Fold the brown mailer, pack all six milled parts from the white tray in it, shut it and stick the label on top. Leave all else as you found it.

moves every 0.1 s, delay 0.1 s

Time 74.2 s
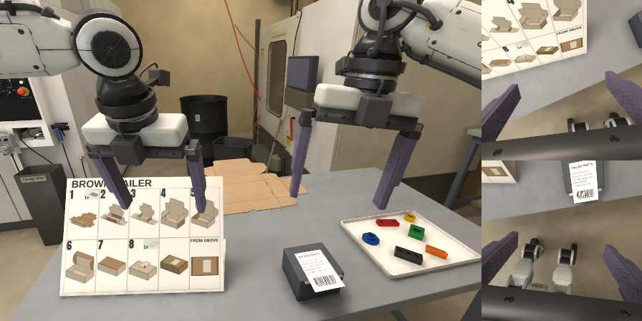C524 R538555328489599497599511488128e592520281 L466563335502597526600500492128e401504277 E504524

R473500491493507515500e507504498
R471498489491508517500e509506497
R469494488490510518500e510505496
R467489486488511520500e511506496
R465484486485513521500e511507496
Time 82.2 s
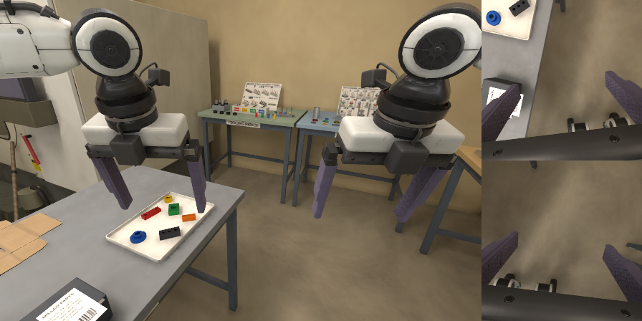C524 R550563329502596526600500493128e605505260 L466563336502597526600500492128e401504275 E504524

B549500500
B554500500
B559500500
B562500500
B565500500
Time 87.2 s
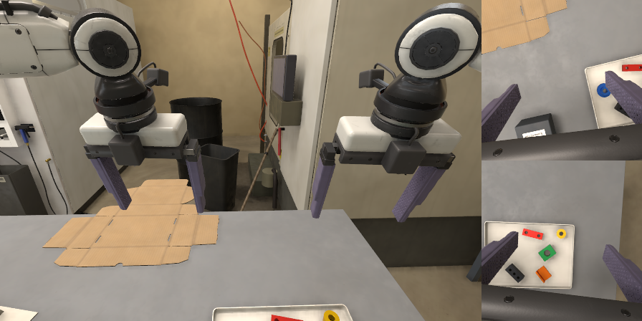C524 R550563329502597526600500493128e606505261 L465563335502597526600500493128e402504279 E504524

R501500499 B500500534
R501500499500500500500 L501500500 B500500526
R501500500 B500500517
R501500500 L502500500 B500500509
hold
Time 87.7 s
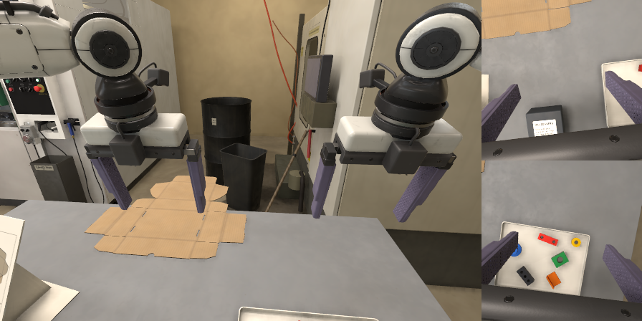C524 R550563329502597526600500493128e605505262 L465563335502597526600500493128e402504277 E504524

hold
hold
hold
E498502
E485517
E464542
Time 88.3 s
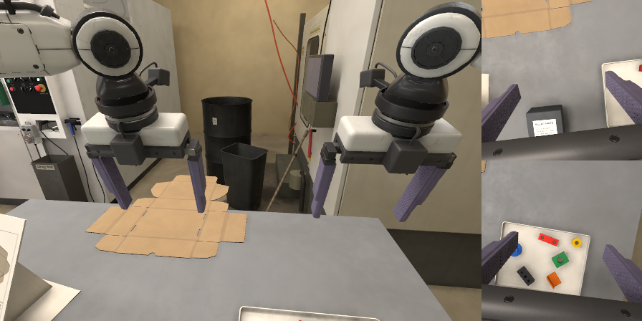C524 R550563329502597526600500493128e605504263 L465563335502597526600500494128e401503277 E504524

E447561
E446562
E463542
hold
hold
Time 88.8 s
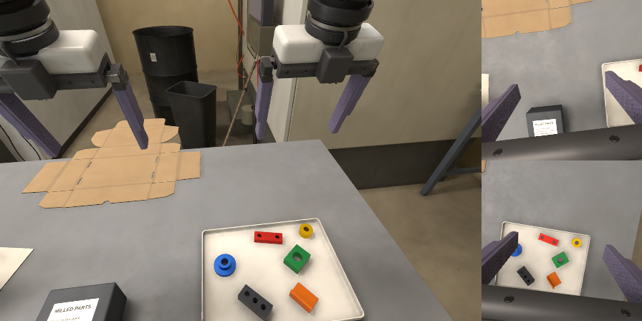C540 R525556339496597526599500516128e594498287 L441556326496597526599500517128e392497254 E491539

hold
hold
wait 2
B502500500
B511500497
B525500494
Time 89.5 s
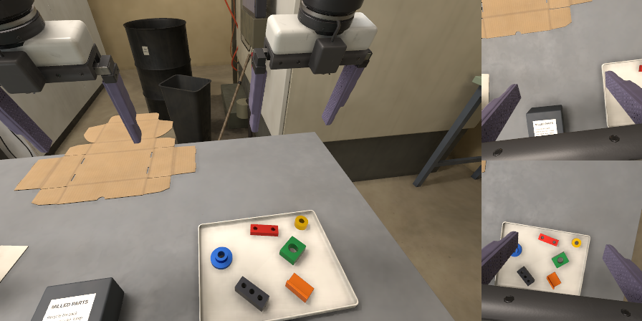C540 R523556340495597526598500517128e593498289 L440556325495597526598500518128e392497253 E490540

B536500492
B536500493
B525500495
hold
hold
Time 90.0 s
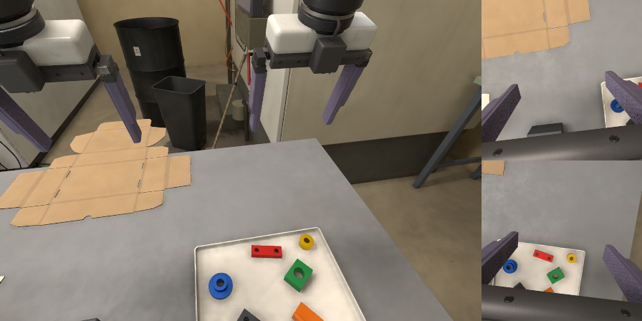C541 R523556340495597525598500517128e593498287 L440556325495597525598500518128e392496251 E490540

hold
hold
hold
hold
hold
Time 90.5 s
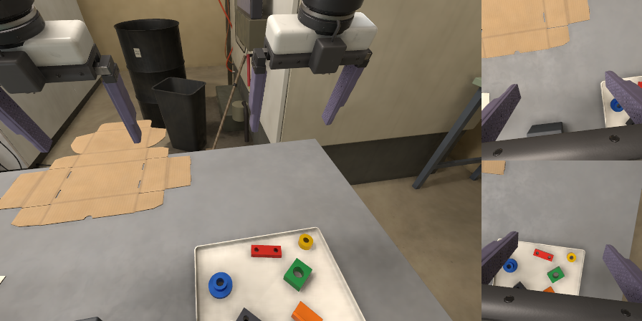C540 R523556340495597526598500517128e593498289 L440556325495597525598500518128e392497253 E490540

L495510510501500500460
L489521523502500500460
L484532534503500500460
L481538540504500501460
L479542543505500501460e503520518
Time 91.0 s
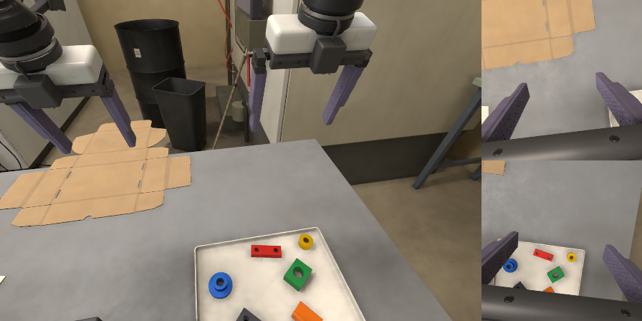C540 R523556340495597526598500517128e593498289 L434566336495596528598500518090e391501256 E490540

L479542545505500501460e504521518
L479542545505500501460e506524520
L479543545505500501460e508527521
L479543545506501501472e510528521
L479543545506501501500
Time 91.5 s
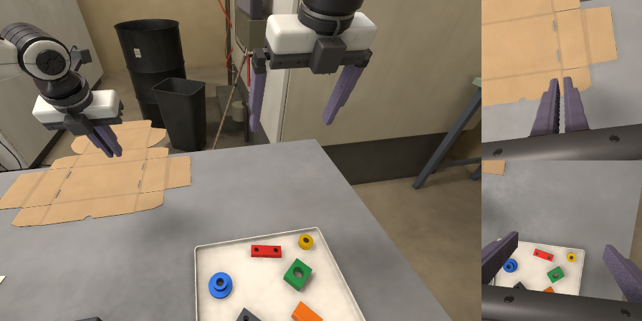C540 R523556340495597526598500517128e593498289 L423589360494593535598500518000e395514268 E490540

L480546542505500500500
L483550537505500500500
L488555527504500501500
L493557516e516535511
L497551508
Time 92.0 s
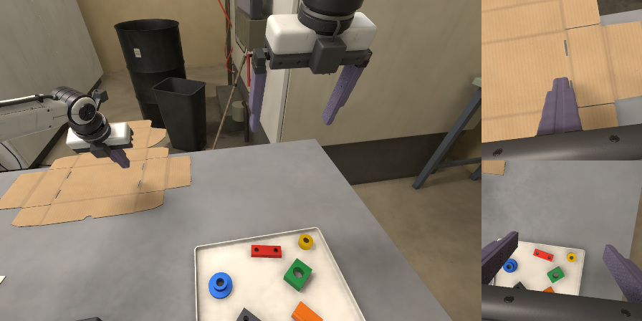C540 R523556340495597526598500517128e593498289 L414617378493591541599499517000e403534278 E490540

L499540503
L500528501
L501519501
L500509501
L501506499
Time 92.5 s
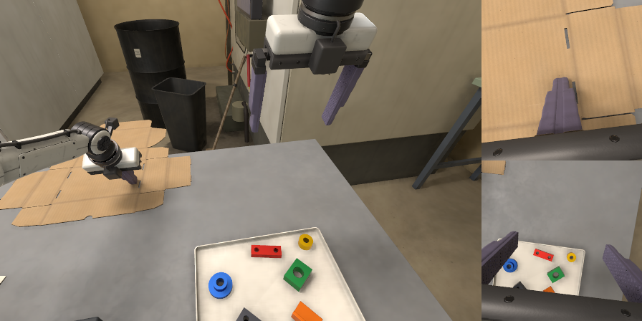C540 R523556340495597526598500517128e593498289 L414633380493590543598500517000e408547281 E490540

L500506499500500500500
hold
hold
L505506497498500499500
L511506494497500499500
L519506491496500498500
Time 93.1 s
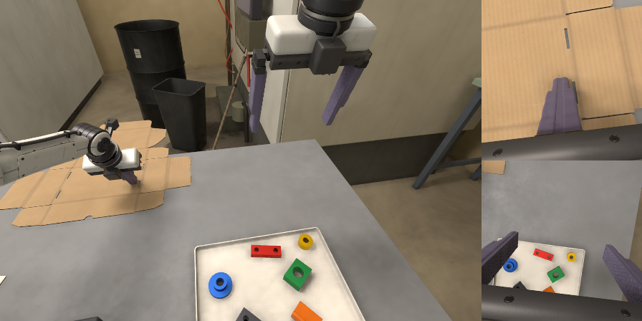C540 R523556340495597526598500517128e593498289 L414633380493590543598500517000e408547281 E490540

L523507488495501498500
L525507487494501498500
L525507487494500497500e506497502
L525507487495500497500e506494503
L526506486495501498500e506497504
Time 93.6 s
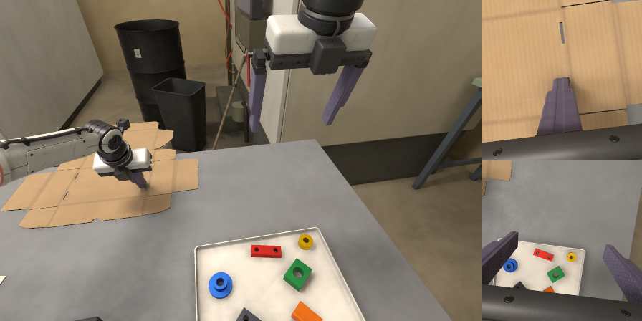C540 R523556340495597526598500517128e593498289 L424633375496593536598498517000e410545282 E490540

L526506486494501498500
L525507486494500497500
L525506486494500497500
L526506486495501498500
L525507487495501498500
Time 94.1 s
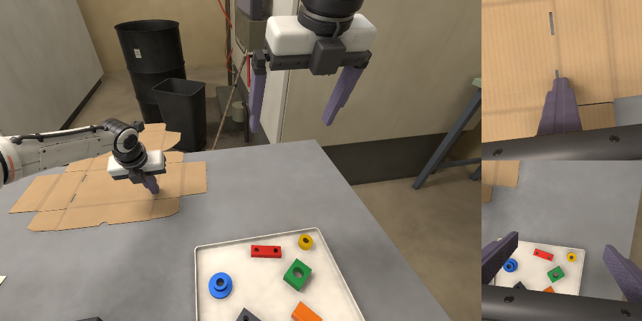C540 R523556340495597526598500517128e593498289 L435633369498596529598496517000e412543283 E490540

L525507486494500498500
L526507485495500498500
L526507485495501498500
L525507485495501498500e510498504
L525506486495500498500e510499503
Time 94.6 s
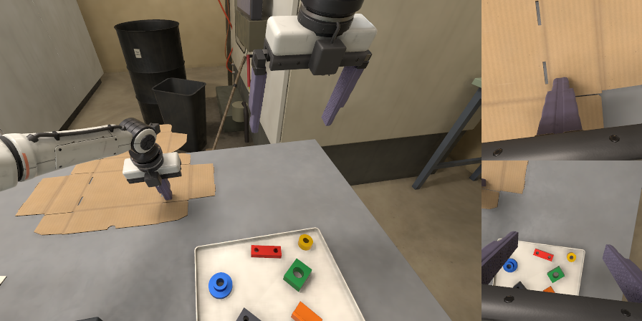C540 R523556340495597526598500517128e593498289 L447633363500597523598496517000e416542285 E490540

L523507486496500498500e508500503
L520506488496500498500e508502503
L513506491
L507506495
hold
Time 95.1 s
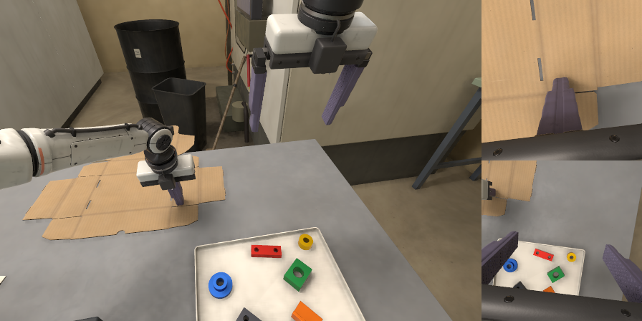C540 R523556340495597526598500517128e593498289 L456633359501598518598496517000e420540286 E490540

hold
R489509505501500501460 L501493498
R476518511501500502460 L498482498
R464526516501500503460 L482478501501500501500
R457531519502499505500 L467484501502500502500
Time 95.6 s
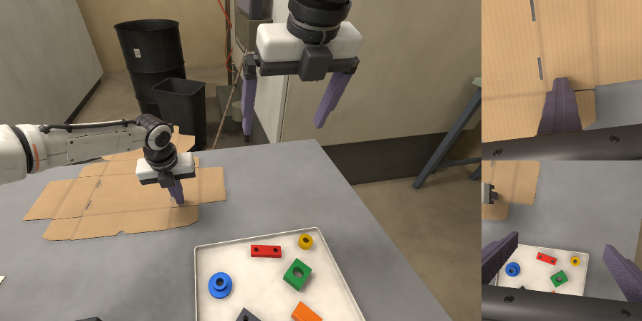C540 R518560342494596526598501517128e589499291 L456630358502599517598495517000e418538285 E490540

R452535520503499506460e468512519 L456490502502500502500
R451536521504499505460 L450494502502500502500
R451536521504499505460 L447497503503500503500e475494487
R451536521503499506460 L446499502503500503500
R452535522503500506460 L446499502503499503500
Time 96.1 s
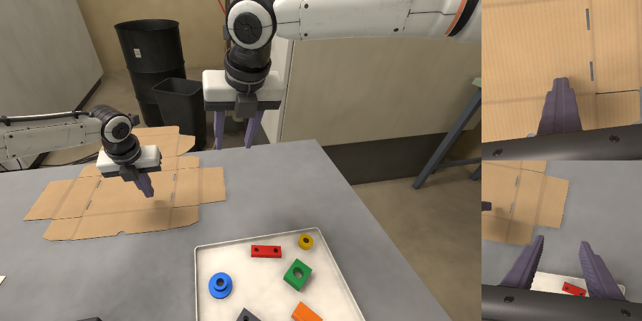C540 R493578353486594530598508519045e571507302 L433625359497598522599499517000e405534279 E490540

R451535522504500506475e460525510 L445499503503499503500
R451536521504499506500e459527507 L446500503503500504500
R452537521504499506500e458532505 L446500502503500504500
R456541520503499505500e459536501 L447500502503500503500
R461546518503500504500 L447501502503499503500
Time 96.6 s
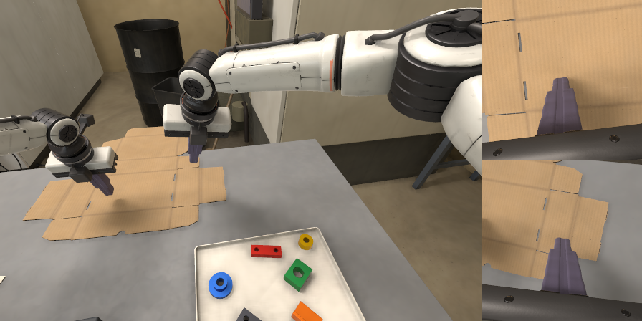C540 R467598364477591534596517520000e548522307 L403624360492596527598504518000e393535272 E490540

R472552513503500503500 L455505502503499503500
R484555508502500503500 L464509502
R494549504 L476515502501500502500e501510501
R499539502 L486519501e503510501
R500527501 L495518500e503510501
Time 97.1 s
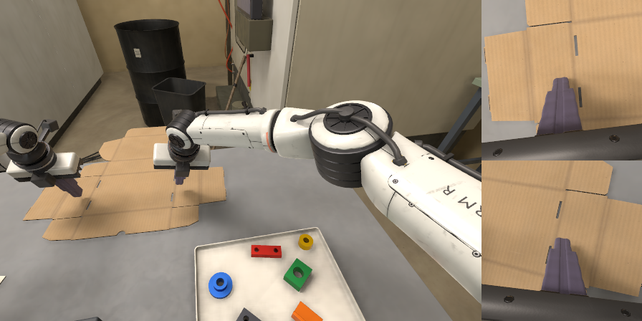C540 R454625369472589536595521521000e533544305 L381628361488594531598507519000e390540269 E490540

R500518501 L498514500e503508502
R500510500 L500508501
L500506500
L500506500500500500500
hold
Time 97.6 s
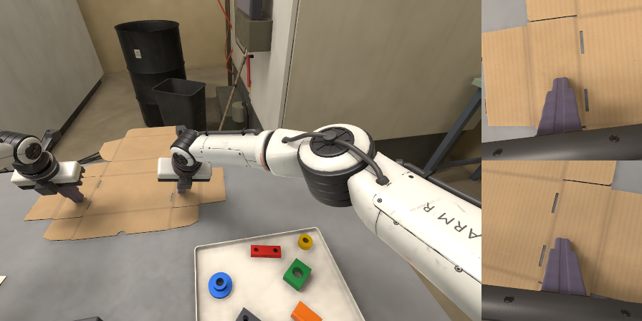C540 R454633370472588537595522521000e531549304 L379633362487594532598507519000e390544270 E490540

hold
R505505497498500498500 L505506497498500499500
R510505494497500497500 L509506493497500499500
R517505491495500496500 L516506489495500498500
R522506489494500495500 L521507487493500497500
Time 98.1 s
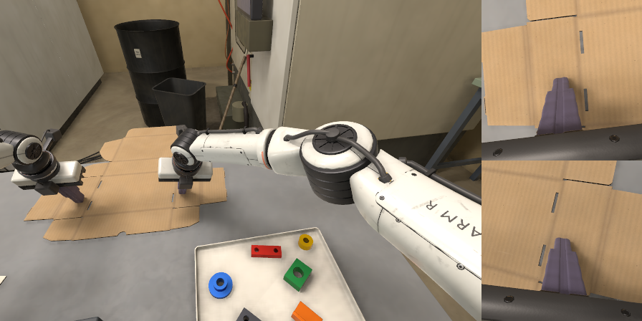C540 R455633369473589536596521521000e532548304 L381633361487594531598507519000e390543270 E490540

R524506490494500494500 L524507487493501496500
R525506492494500494500e510492504 L526507489494501496500
R526506495494501495500e510494504 L527507492494500496500
R528507497495501495500 L529507494495500496500
R528507500495500495500 L529507497496501497500
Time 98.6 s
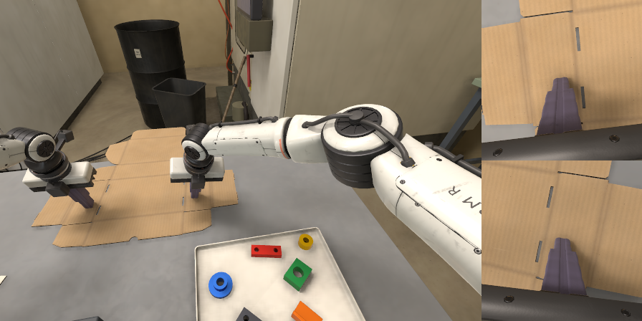C540 R466633365479594529597515520000e539544307 L391633356491597523598504518000e391541271 E490540

R528506501496500495500 L529507498497501497500e509499508
R528506502496501495500 L528507499497500497500
R528506503497501496500 L528507500497500498500
R527506504497500496500 L529507500
R528506504497500496500 L529507500498500498500
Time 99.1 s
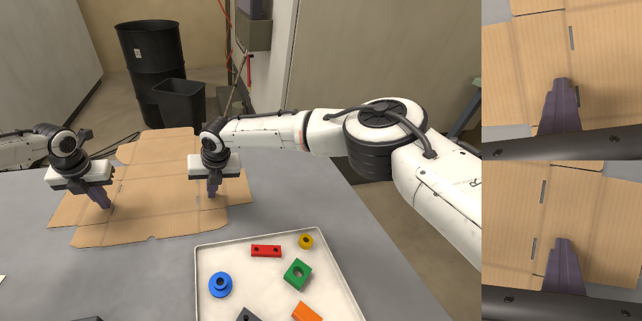C540 R479633366485596523598511519000e546543309 L404633356494598519598502518000e396540274 E490540

R528506503497501497500 L529507500498501498500
R528506503497501497500e515497501 L528507500498501498500
R529507503497500497500e512497502 L528507500498500498500
R528506503497500497500e514499501 L528507500
R529507502497500497500 L529507499499500498500
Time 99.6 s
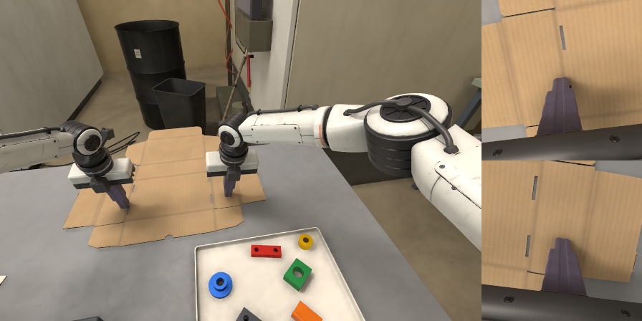C540 R491633367489598519598507518000e553542310 L417633356496599516598501518000e401540278 E490540

R528507502497500496500 L529507498498501498500
R528507500497500496500 L528507496
R527507498497501497500 L526507495498500498500e510499506
R526507496496501497500 L524507493497500498500
R522507495496500497500 L520507492497500499500
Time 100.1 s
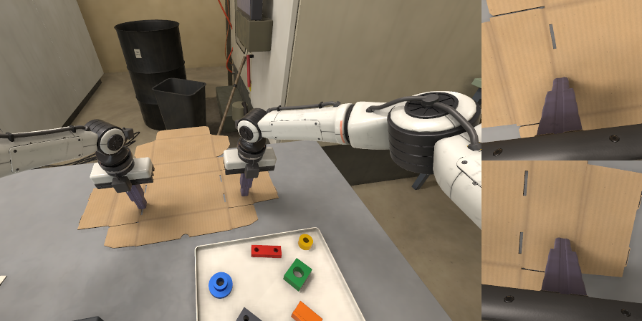C540 R504634368493599515598504518000e561541310 L430634355498599514598499517000e406540281 E490540

R515507496 L513506494
hold
hold
hold
R503491499 L502493498
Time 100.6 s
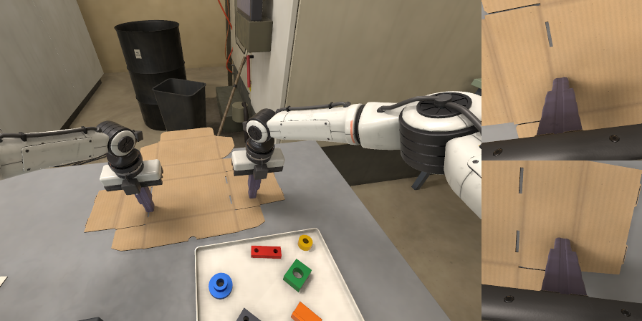C540 R509634366494599513598504518000e564541310 L435634354499599513598499517000e408540281 E490540

R498478500500500500500 L503480497498502499500
R474474506502499507500 L506474491499512501500
R452482510504498513500 L510480482498524502500
R440491513505498516500e479507500 L512491478497530503500e493489495
R436496514505498517500e475511500 L514499477497532503500e495492496
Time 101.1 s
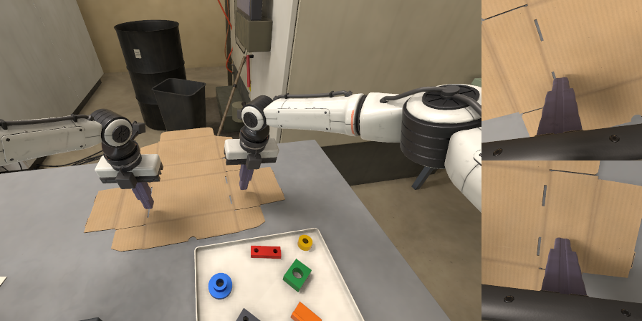C540 R499626368485598515597512519000e562539310 L437626349499599510600501499000e404535279 E490540

R435496514506499517500 L514503475497533502500e494496496
R437497513506499517500 L514503475497533502500
R449506511505498514500 L514503476497532502500
R464516508504499510500 L514503476497532502500
R481520505503500506500 L514502476497533501500e497499498
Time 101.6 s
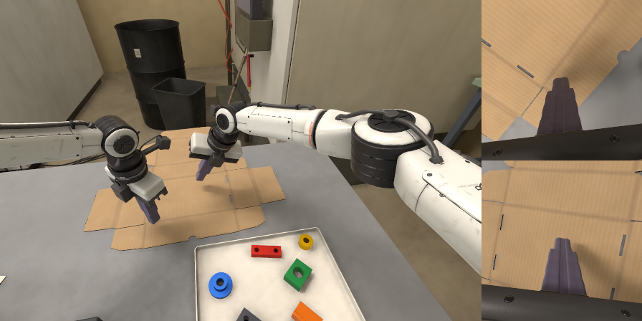C540 R466624375457588522589537524000e547548308 L445626336500600506581504441000e401532277 E490540

R494520503 L514502476497533501500e499497499
R500520502 L514502477498531501500e499497499
R500518500 L512503479498528501500
R500514499 L509502484498522500500
L506503489498516500500
